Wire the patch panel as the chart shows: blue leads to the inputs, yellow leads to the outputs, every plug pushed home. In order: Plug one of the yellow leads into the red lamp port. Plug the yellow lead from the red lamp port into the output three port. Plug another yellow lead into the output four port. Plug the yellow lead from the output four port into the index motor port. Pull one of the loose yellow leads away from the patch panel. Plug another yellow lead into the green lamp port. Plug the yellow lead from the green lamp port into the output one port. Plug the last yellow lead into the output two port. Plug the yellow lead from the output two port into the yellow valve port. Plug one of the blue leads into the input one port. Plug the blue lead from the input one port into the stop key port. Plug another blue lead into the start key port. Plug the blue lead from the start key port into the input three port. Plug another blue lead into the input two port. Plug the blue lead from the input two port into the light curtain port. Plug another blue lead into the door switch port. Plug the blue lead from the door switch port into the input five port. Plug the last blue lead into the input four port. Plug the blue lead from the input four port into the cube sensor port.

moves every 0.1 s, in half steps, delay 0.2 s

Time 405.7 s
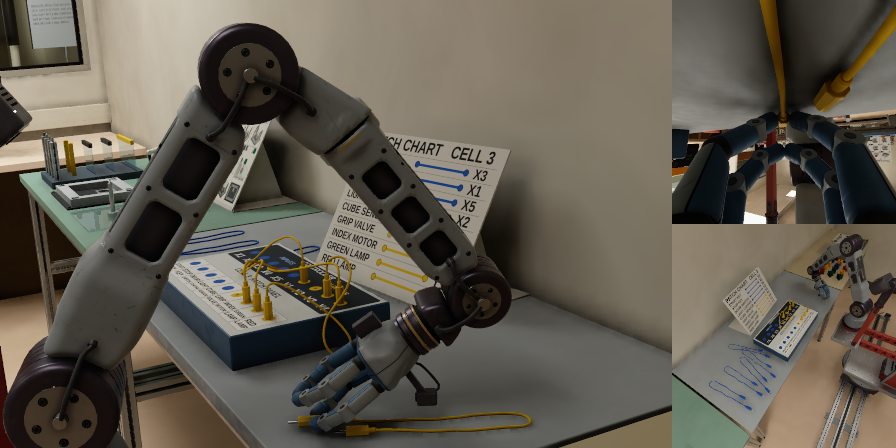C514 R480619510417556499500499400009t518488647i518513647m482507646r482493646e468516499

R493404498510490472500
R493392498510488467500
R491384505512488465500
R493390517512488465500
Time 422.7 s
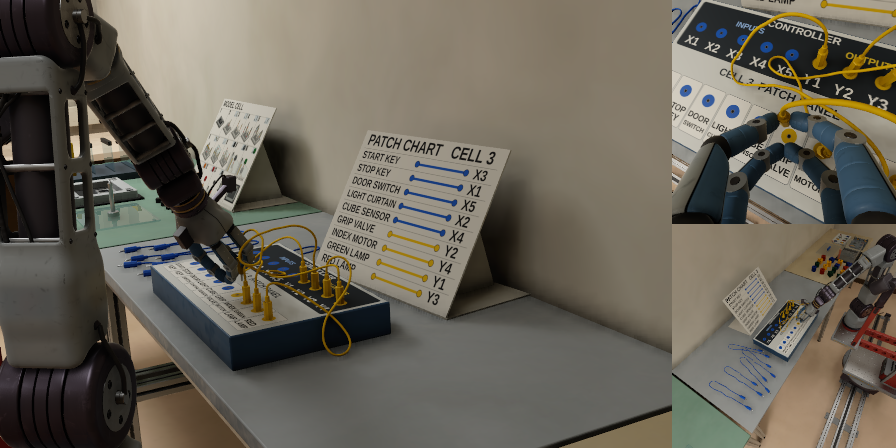C514 R445603607529583547577509437008t518489646i518513646m482505647r482494647e413499499

hold
hold
hold
hold
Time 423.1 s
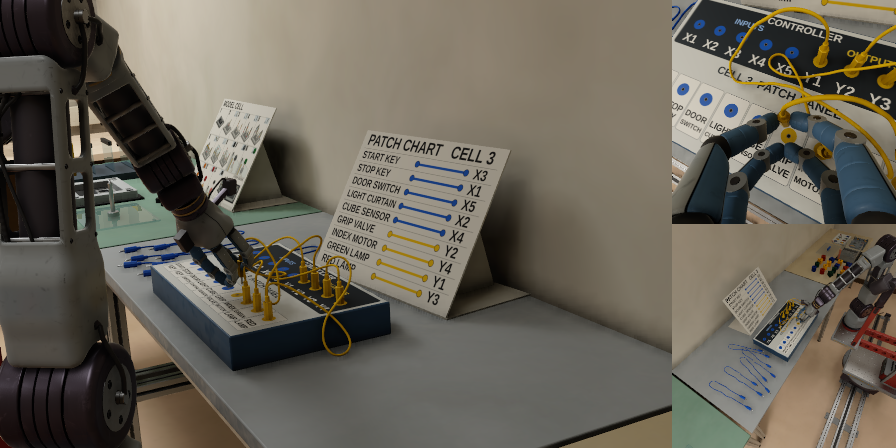C514 R445604607529583547577509437008t518489646i518513646m482505647r482494647e413500500

hold
hold
hold
R496502495
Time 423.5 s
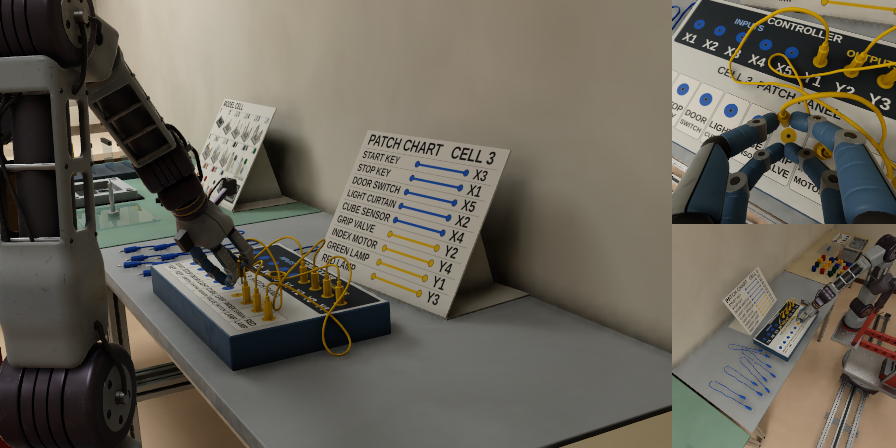C514 R445604607529583547577509437008t518489646i518513646m482505647r482494647e413500500

R492504488499500498500
R489506487497498497500
R490506489
R494508494497500499500
R497510497
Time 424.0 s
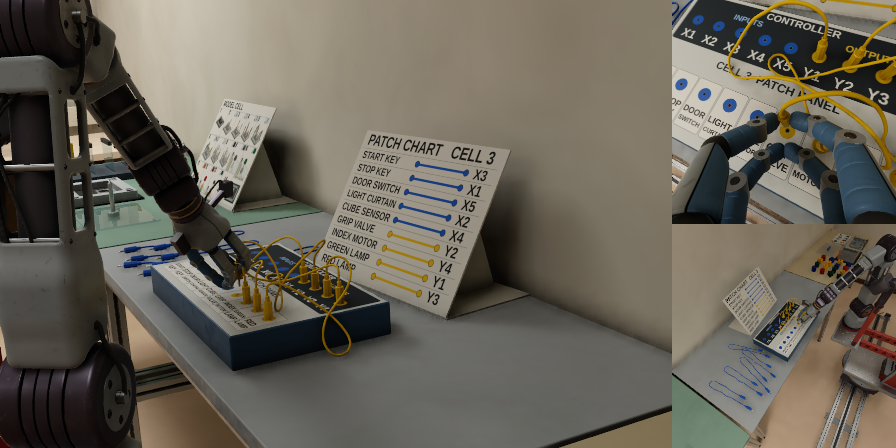C514 R444605605530583547577508437008t518489646i518513646m482505647r482494647e413499498

R499514498
R499514498
R500514500
R502512499
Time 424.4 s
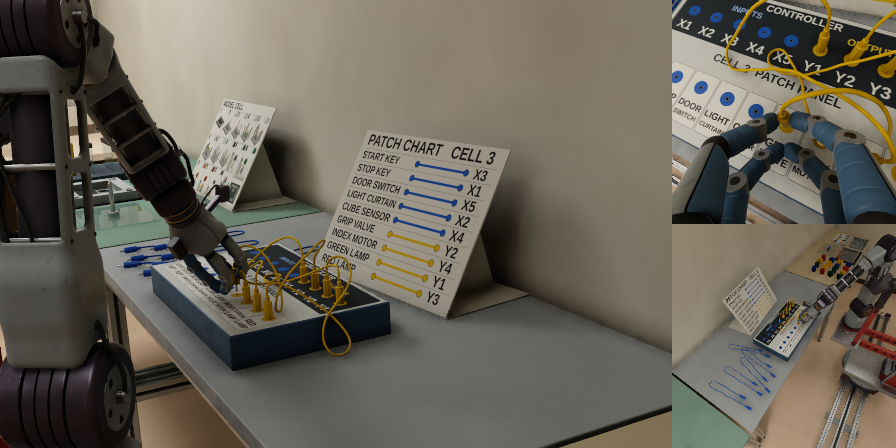C514 R443607604530584546578507437008t518489646i518513646m482505647r482494647e413499499

R502510499
R500508500
hold
hold
